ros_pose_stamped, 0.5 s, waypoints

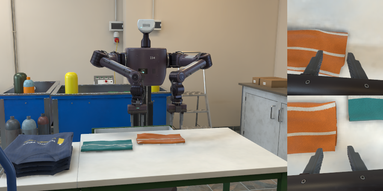R 515 -126 892, 0 0 -100, 0 -100 0, 49. L 515 114 891, 0 0 -100, 0 100 0, 49. Base. Camera 2254 -369 1349, -97 16 -16, 16 99 0
right_pose: {position: {x: 0.5151, y: -0.1261, z: 0.8915}, orientation: {x: -1.000, y: 0.001, z: -0.001, w: 0.001}}
right_gripper: {position: 0.0492}
left_pose: {position: {x: 0.5154, y: 0.1140, z: 0.8912}, orientation: {x: -0.001, y: -1.000, z: 0.001, w: 0.002}}
left_gripper: {position: 0.0492}
base: {forward: 0.0000, left: 0.0000, turn_left: 0.000}

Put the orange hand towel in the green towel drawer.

right_pose: {position: {x: 0.5271, y: -0.1126, z: 0.8234}, orientation: {x: -1.000, y: 0.013, z: 0.000, w: 0.027}}
right_gripper: {position: 0.0462}
left_pose: {position: {x: 0.5319, y: 0.1278, z: 0.8234}, orientation: {x: -0.013, y: -1.000, z: 0.026, w: -0.001}}
base: {forward: -0.0002, left: -0.0001, turn_left: 0.000}
